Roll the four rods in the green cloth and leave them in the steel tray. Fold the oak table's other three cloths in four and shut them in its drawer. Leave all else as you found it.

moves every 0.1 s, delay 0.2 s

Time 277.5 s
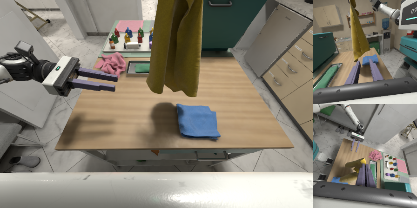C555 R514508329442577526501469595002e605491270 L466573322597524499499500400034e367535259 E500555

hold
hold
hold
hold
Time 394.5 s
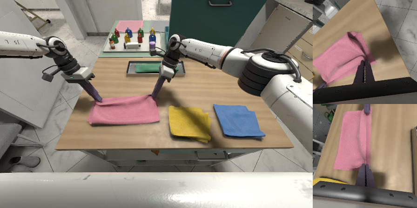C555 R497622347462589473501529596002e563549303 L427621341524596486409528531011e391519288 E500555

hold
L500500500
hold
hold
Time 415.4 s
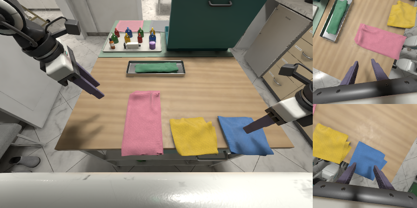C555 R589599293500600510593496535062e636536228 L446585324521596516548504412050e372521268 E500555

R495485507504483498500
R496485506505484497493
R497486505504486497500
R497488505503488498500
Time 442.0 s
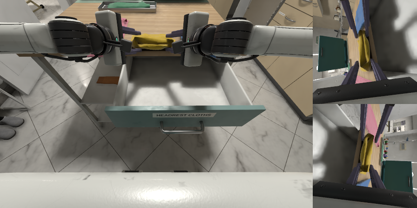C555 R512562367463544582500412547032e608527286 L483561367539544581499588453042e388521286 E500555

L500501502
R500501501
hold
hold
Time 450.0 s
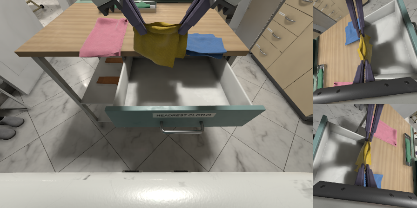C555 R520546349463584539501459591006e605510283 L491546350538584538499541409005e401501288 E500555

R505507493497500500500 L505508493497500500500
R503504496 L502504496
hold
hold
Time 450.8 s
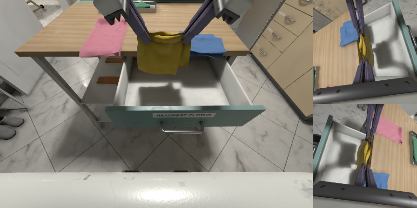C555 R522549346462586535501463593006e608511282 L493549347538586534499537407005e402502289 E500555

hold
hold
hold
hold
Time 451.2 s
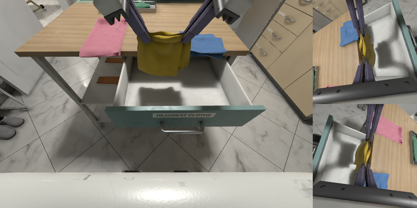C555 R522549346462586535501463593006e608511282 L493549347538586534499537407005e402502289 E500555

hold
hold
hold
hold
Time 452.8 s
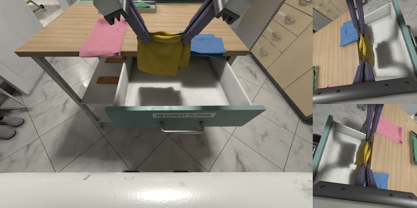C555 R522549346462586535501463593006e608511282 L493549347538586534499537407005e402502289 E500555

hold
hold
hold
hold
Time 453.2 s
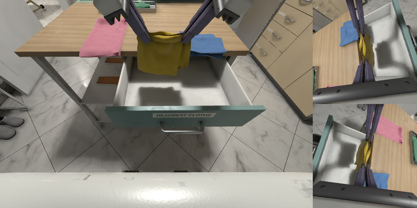C555 R522549346462586535501463593006e608511282 L493549347538586534499537407005e402502289 E500555

hold
hold
hold
hold
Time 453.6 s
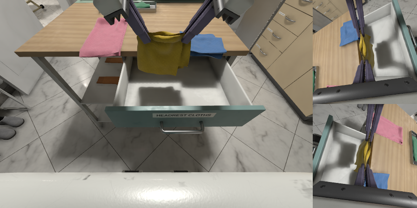C555 R522549346462586535501463593006e608511282 L493549347538586534499537407005e402502289 E500555

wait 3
R499501499500499503500 L499497499499499503500
R499502499500498506500 L499495497500497506500
R499502499500497508500 L499494495500496509500
R498501499500496510500 L498493494500496511500
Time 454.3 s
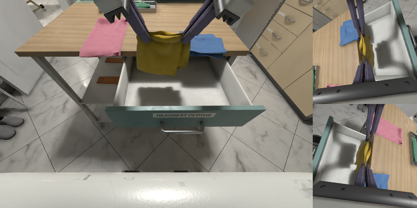C555 R522550346458584534501463593006e609513281 L493548346534587535499537407005e404500289 E500555

R496503499500495512500 L498491494499495512500
R495504499500495513500 L498490493500495513500
R494503498500494514500 L498490493500495514500
R493502498500494514500 L497490493500494514500
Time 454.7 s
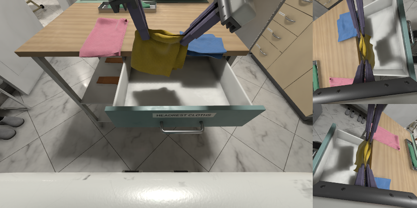C555 R520551346442575531501463593006e615521278 L492544343515592537499537407005e414492288 E500555

R493503498499495513500e509516493 L498490493500494514500e530482495
R493502498500495513500e507515494 L498490493500495513500e530484494
R493502498500495512500 L498491493500495512500
R493502499500496511500 L498492494499496511500
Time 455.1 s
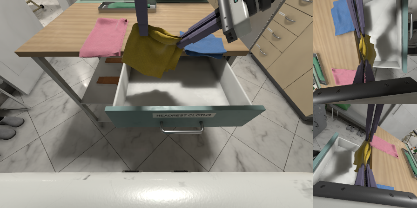C555 R517552345425562525501463593006e619529275 L491540340492592537499537407005e427484286 E500555

R493501499500496510500 L498493495499496509500
R495501498500497507500 L499495496500497507500
R497500499500499504500 L499497498
L500499499500500501500
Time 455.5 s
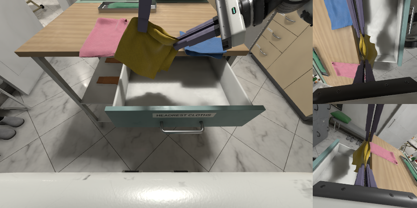C555 R514552344416550521501463593006e620535275 L490537338477590536499537407005e436482285 E500555

hold
L500500500
hold
hold
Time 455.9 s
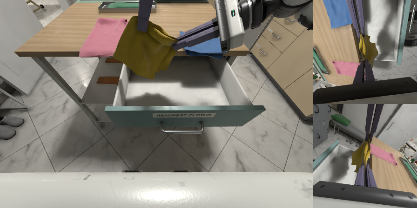C555 R514552344415549521501463593006e620535275 L490537338476590536499537407005e437482284 E500555

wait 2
R500500500500500500540
R500500500500500500540
R500500500500500500540
R500501500500500500540
R500501500500500500540
R500500500500500500528
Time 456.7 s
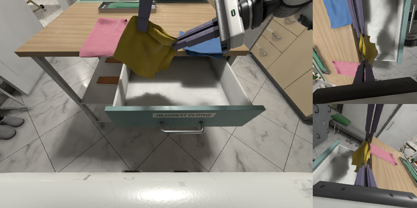C555 R514552344415549521501463593012e620535275 L490537338477590536499537407005e437482284 E500555

hold
hold
hold
hold
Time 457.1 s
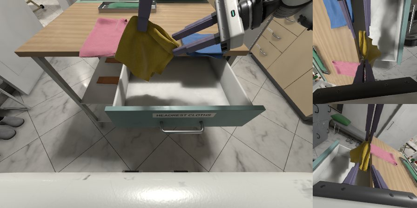C555 R514553344415549521501463593046e620535275 L490537338477590536499537407005e437482284 E500555

hold
hold
hold
hold
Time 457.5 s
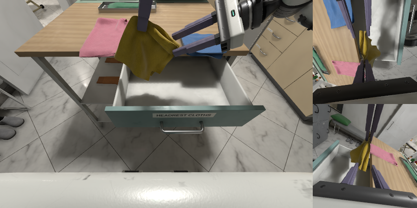C555 R514553344415549521501463593050e620535275 L490537338477590536499537407005e437482284 E500555

hold
hold
hold
hold
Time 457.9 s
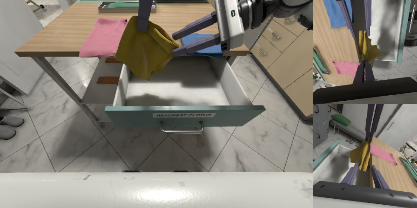C555 R514553344415549521501463593050e620535275 L490537338477590536499537407005e437482284 E500555

hold
hold
R500499500 L500499500
R500495500e500495500 L500495500e501495499
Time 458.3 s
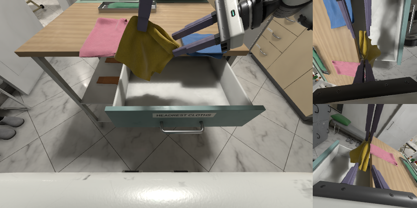C555 R514553344415549521501463593050e620535275 L490537338477590536499537407005e437482284 E500555

R500489500e500488500 L500489500e501488500
R500483500e500482500 L500483500e500482500
R500478500e499479501 L500478500e501480500
R500475500e499478501 L500475500e501479499
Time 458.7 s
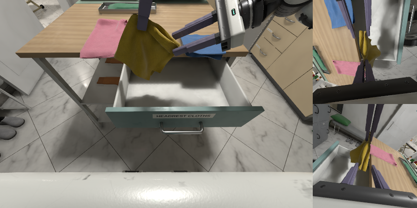C555 R514552344415549521501463593050e620534275 L490536338477590536499537407005e437480284 E500555

R500477500e499479501 L500477500e501479500
R500479500e500479500 L500478500e501479500
R500480500e500480500 L500480500e500480500
R500480500e500480500 L500480500e500480500
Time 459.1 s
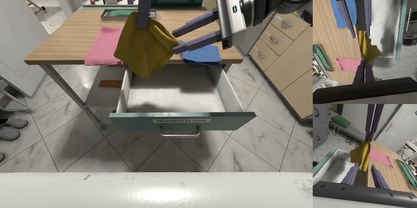C555 R514551344415549521501463593050e620533275 L490535338477590536499537407005e437480284 E500555

R500481500e500480500 L500481500e500480500
R500481500e500480500 L500481500e500481501
R500481500e500481500 L500481500e500481501
R500481500e500481500 L500481500e500480500
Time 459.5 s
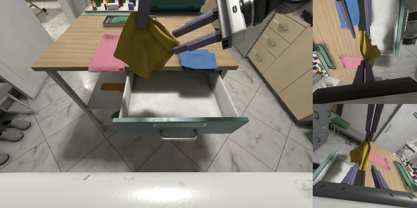C555 R514551344415549521501463593050e620533275 L490535338477590536499537407005e437480284 E500555

R500481500e500480500 L500480500e500480500
R500481500e500480500 L500481499e500480500
R500485500e500482500 L500485500e500481501
R501492500e500488500 L500492500e500487502
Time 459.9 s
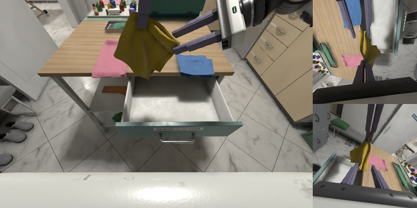C555 R514551344415549521501463593050e620533275 L490535338477590536499537407005e437480284 E500555

hold
R500500500
hold
hold
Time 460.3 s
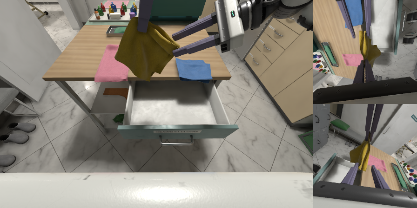C555 R514553344415549521501463593050e620535275 L490537338476590536499537407005e437482284 E500555

hold
L500499500
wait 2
E500499
E500485
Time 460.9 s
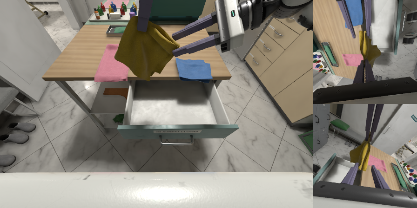C555 R514553344415549521501463593050e620535275 L490537338477590536499537407005e437481284 E500555

E500459
E500433
E500422
E500435
hold
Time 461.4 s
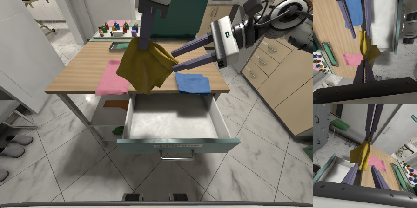C545 R514556342415549521501463593050e620539273 L490540336477590536499537407005e437485282 E500544

hold
hold
hold
hold
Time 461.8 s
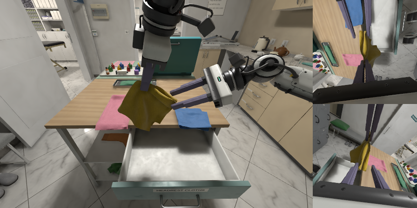C534 R514560341415549521501463593050e620542271 L490544334477590536499537407005e437488281 E500534

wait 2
R505501500499498503497 L499499500501500499500
R510502499498497506500 L498498500501501497500
R514502499498497508500 L497497500501502496500
R515503499497497509495 L496497499502502496500
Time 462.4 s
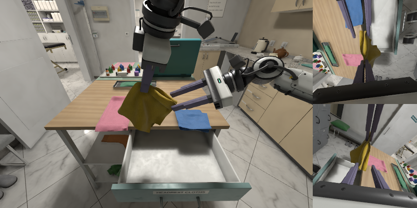C534 R516560340413546519501464593050e621545270 L490543334478590537500538408005e435488281 E500534

R514504499497497510500 L496496499502502495500
R511504498496496510497 L496496500502502495500
R507506498495496511500 L495496500502502495500
R503508498495496513500 L495495500502503494500
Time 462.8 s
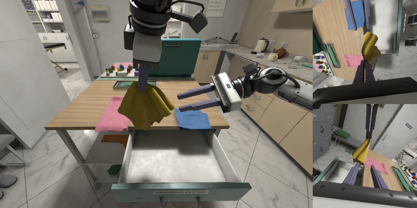C534 R522562340407534513501468595042e622551267 L488542334485590540499541409005e427488279 E500534

R502509498494496514500 L496495500502503494500
R501511498493496514495 L496496500502502495500
R501512498492496515500 L496497500502502495500
R501513497492497515497 L496496500502503495500
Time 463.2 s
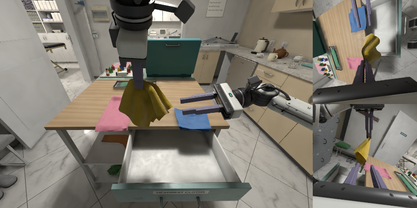C534 R524565339401516505501476597038e620560267 L486540334495590544499544410005e419489278 E500534

R501514497492498515500 L496496500502503495500
R501513497492498515497 L496497500502502496500
R500514497492498515500e489522500 L496497500502502496500
R500513498492499515497e489520500 L497497500502502496500
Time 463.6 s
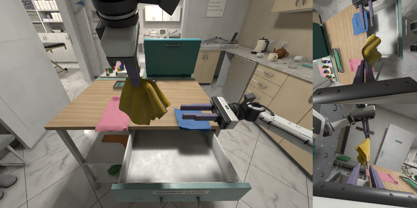C534 R524571338400493500501488599031e616571267 L484538334503588547499547412005e412490276 E500534

R500512498493499513500 L497497500502502497500
R500509498495500510500 L498498499501502498500
R500505499497500505500
L499500500500500499500
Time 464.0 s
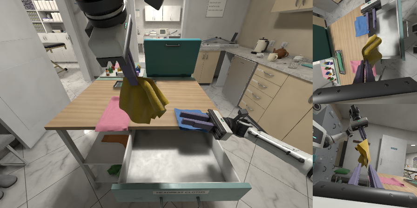C534 R524576337404472500500499600028e612579267 L483537334509586550499550413005e407492275 E500534

hold
hold
hold
hold
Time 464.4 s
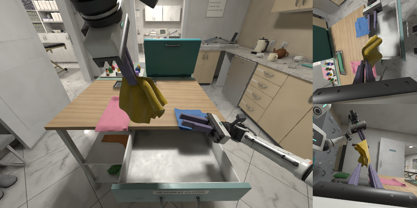C534 R524577337405469501500501600028e611580267 L483537334511586550499550413005e406492275 E500534

hold
hold
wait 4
R493501501500500502497
R486502503500500504496
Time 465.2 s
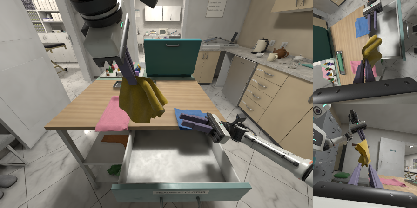C534 R524577337405469501500500600028e611580267 L483537334511586550499550413005e406492275 E500534

R481503504500500505500 L500500500
R479503505500500506500
R477503505500500507500
R476503506500500507496
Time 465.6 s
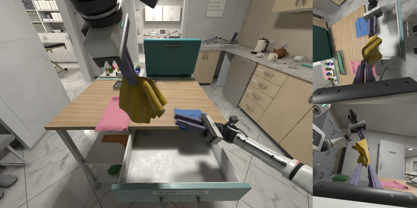C534 R516578338407462500500500600024e604585270 L483537334511586550499550413005e406492275 E500534

R477503506500501506500
R478503505500501505500
R482503504500500505500
R486502504499500504500
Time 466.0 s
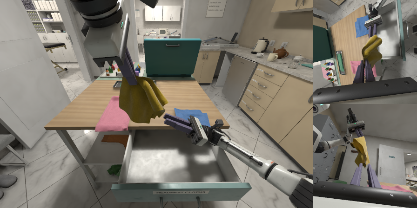C534 R506579341412453500500500600020e594590274 L483537334511586550499550413005e406492275 E500534

R492501502
R497501500500500500497
hold
hold
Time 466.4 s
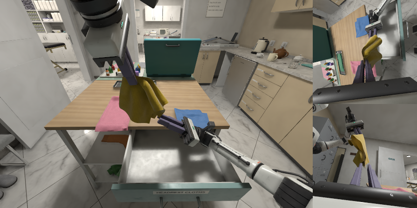C534 R502580342413450500500500600020e589592276 L483537334511586550499550413005e406492275 E500534

hold
hold
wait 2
R496499500
R492497500500500500503
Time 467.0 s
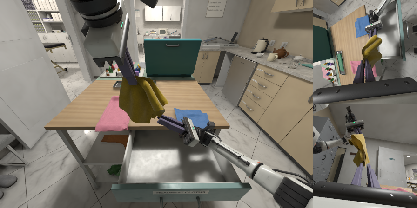C534 R502580342413450500500500600017e589592275 L483537334511586550499550413005e406492275 E500534

R488496500
R487496500
R486495500
R487495500
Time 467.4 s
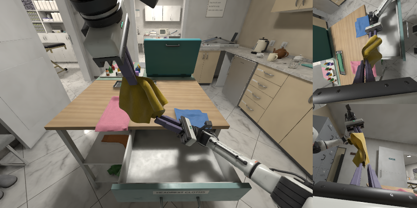C534 R498579342413450500500500600020e587592276 L483537334511586550499550413005e406492275 E500534

R488496500
R491497500e498498503
hold
R499500501
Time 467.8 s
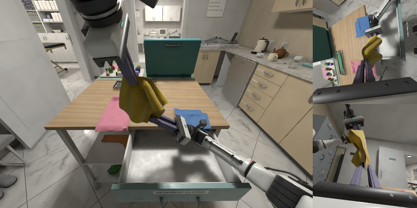C534 R492577342413450500500500600020e585592278 L483537334511586550499550413005e406492275 E500534

hold
hold
hold
hold
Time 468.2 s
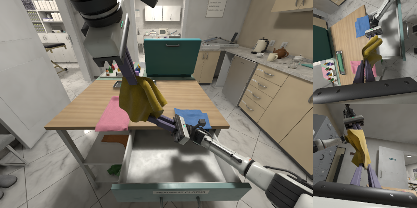C534 R492577342413450500500500600020e585592278 L483537334511586550499550413005e406492275 E500534

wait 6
R500500500500500500480
hold
hold
hold
hold
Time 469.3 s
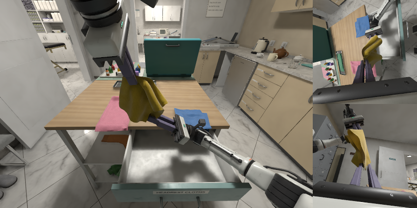C534 R492577342413450500500500600020e585592278 L483537334511586550499550413005e406492275 E500534

hold
hold
hold
hold
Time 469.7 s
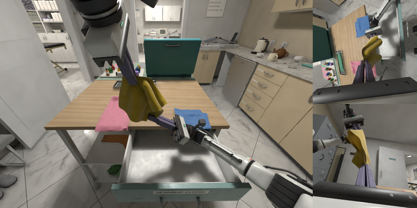C534 R492577342413450500500500600003e585592278 L483537334511586550499550413005e406492275 E500534

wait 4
R504496500500500497500 L498502500499501498500
R508493499501500493500 L495503500498502496500
R510491498501500490500 L492505500498503494500
R511490498501500489500 L491506500497504493500
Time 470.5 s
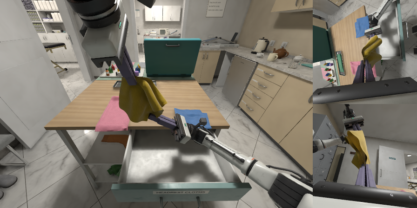C534 R494575342411455500500500600003e589589277 L482538334514586548500549413005e404494275 E500534

R513488498502500488500 L490506500497504492500
R514488498502500487500 L489506500497504492500
R514487498501500485500 L489507499496505491500
R514486498501500485500 L489508499496505491500
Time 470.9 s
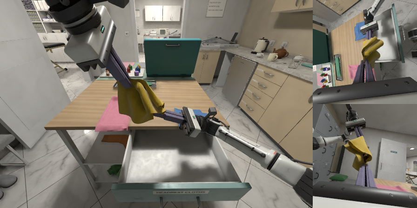C534 R499570341404472500500498600003e601580276 L477540335527586544500545411005e394501274 E500534

R514486498502500485500 L490507500496504490500
R513485498502500485500 L491507500496504490500
R511485498502500484500 L491507500496504490500
R510485498502501484500e514462499 L492507500496504490500
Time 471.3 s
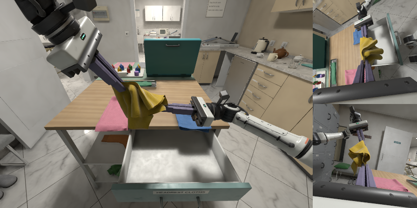C534 R505564340400495500500496600003e611566275 L473544334542583536500540408005e384511271 E500534

R508485498502501485500 L495507500497504491500
R506486498502501485500 L497507501497504491500
R503486498502501485500 L499507500496503491500
R501485498502501485500 L501506500496503490500
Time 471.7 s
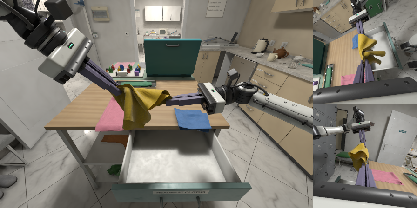C534 R509558339402519502501493600003e616551275 L470547335556578528499535406005e378519269 E500534

R501484498503501484500 L502506500496503490500
R501484498504501483500 L503507500496504489500e494512497
R501484499504502482500 L504507500496503489500
R501483498504503482500 L505507500496503489500
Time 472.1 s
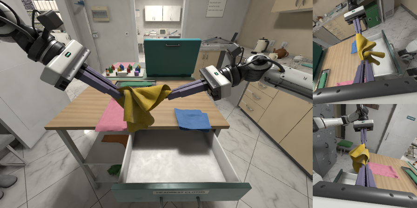C534 R510551338409542505500489599003e615537276 L471550334569569520499529404005e376525268 E500534

R501483498504503483500 L505506500497503489500
R501483498504502483500 L505506500497503489500
R500484499504502484500 L505506500496502489500
R500485499504503485500 L506506500496502490500
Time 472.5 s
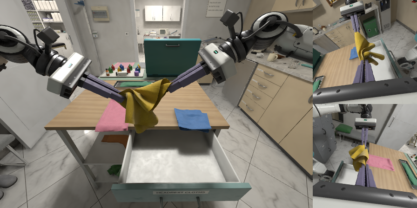C534 R510543337424564511501484599003e610522278 L473553334581558514499524403005e374531268 E500534

R501486499504503486500 L505505500497502491500
R501487498504503488500 L505504500498502492500
R500489499503503490500 L503504500498501493500
R501492499502502492500e488482497 L502504500498501495500
